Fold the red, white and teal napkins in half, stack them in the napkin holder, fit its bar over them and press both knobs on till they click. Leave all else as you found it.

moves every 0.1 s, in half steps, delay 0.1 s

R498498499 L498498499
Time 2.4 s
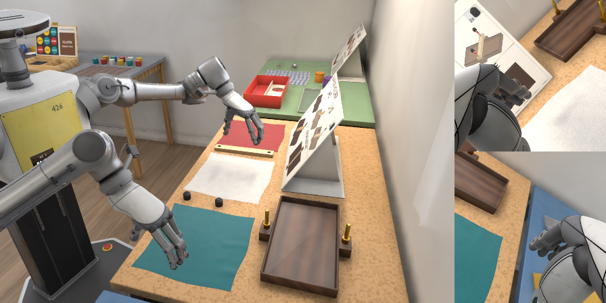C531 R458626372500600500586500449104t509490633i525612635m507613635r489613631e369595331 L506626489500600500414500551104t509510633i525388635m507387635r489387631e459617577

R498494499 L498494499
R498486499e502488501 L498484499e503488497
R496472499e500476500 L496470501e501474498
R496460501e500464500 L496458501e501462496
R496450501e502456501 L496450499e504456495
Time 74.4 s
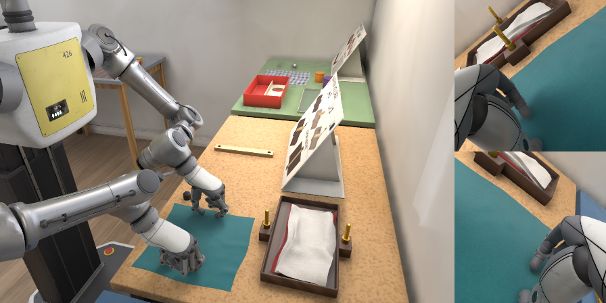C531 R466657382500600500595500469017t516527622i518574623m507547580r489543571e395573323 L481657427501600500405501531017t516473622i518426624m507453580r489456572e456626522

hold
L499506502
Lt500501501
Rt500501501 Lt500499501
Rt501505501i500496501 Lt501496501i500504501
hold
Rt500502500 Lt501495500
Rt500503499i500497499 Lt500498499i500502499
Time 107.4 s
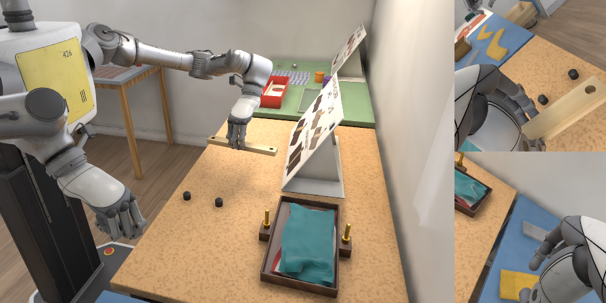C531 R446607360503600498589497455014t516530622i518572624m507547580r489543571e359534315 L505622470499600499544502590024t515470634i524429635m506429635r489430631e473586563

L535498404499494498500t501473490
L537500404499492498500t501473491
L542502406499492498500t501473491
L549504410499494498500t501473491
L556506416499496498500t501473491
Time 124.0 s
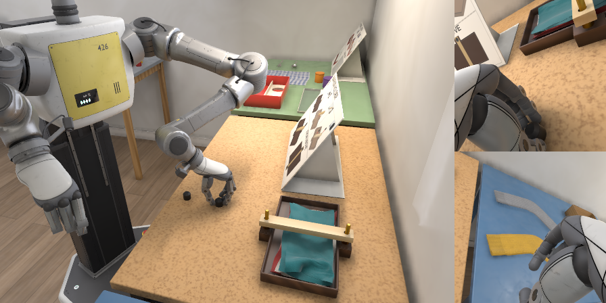C531 R422607365502600497568497427014t516530622i518572624m507547580r489543571e325534354 L488653440501600500402501479020t515470634i525434636m506434635r489438631e514575499

Lt502481495i499511497m500501499
Lt503472491i498515495m500504497
Lt502479494i498512496
Lt501482495
Lt501483495
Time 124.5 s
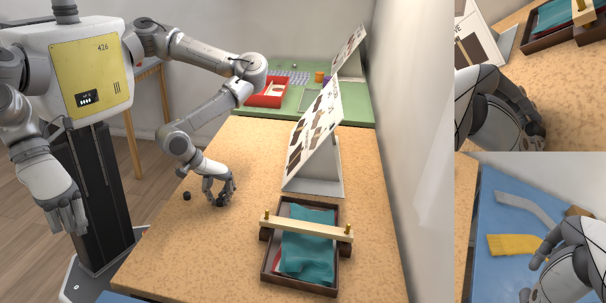C531 R422607365502600497568497427014t516530622i518572624m507547580r489543571e325534354 L488653440501600500402501479016t516466634i525435636m506434635r489440631e514575499

Lt501482494
Lt501482494
L499498502t501482494
L499486502t501482494
L499470502t501482494
L499452504t501482494e507466498
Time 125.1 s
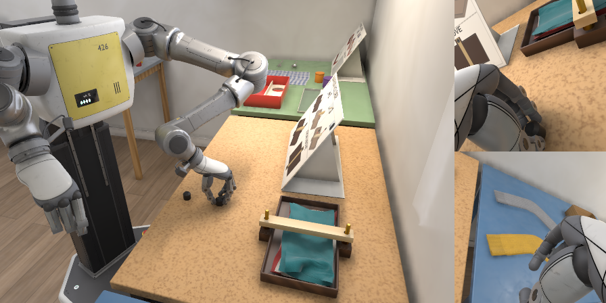C531 R422607365502600497568497427014t516530622i518572624m507547580r489543571e325534353 L488651440501600500402501479016t516466634i525435636m506434635r489440631e515575499

L501436502t501482494i498513495e509448497
L507416498t501481494i498514495e511408491
L517408492502502501500t502478492i498515494m500506497e508376488
L542422477502508501500t502476491i498516494m500507497e506392500
L566444461500514500500t502475490i497517493e506432514
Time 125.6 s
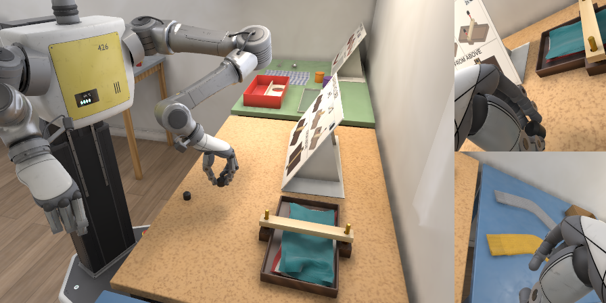C531 R422607365502600497568497427014t516530622i518572624m507547580r489543571e325535354 L491632438501600500402501480015t516466634i525435636m506434635r489440631e517555498

L583470453500518500500t502478492i497515494
L590490449500518500500t502476491i497516494
L591498447498518499500t502475491i497517493
L589498447498518499500t502475491
L591498447498518499500t502475491
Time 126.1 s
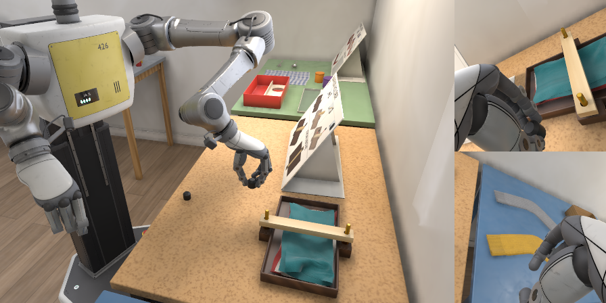C531 R422607365502600497568497427014t516530622i518572624m507547580r489543571e325534353 L514626425501600501400501496015t516466634i525435636m506434635r489440631e518546502

L590500449499518498500t502475491
L591500447497518497500t502475491
L591500447496518499500t502475491
L591500447496518499500t502475491e490516476
L590502449497518497500t502475491e488516469
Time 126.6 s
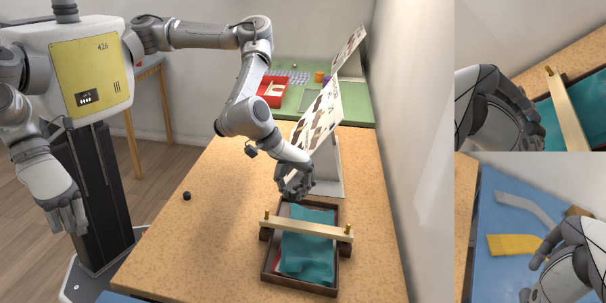C531 R422607365502600497568497427014t516530622i518572624m507547580r489543571e325534353 L538626410500600501401500512015t516466634i524435635m506434635r489440631e518548500

L589504447497518497500t502475491e483524458
L588508449499516498500t502475491e475534451
L575512458499514498500t502475491e473538450
L562512466497512497500t501475491e472534452
L545510476497508497500t501475491e473534463
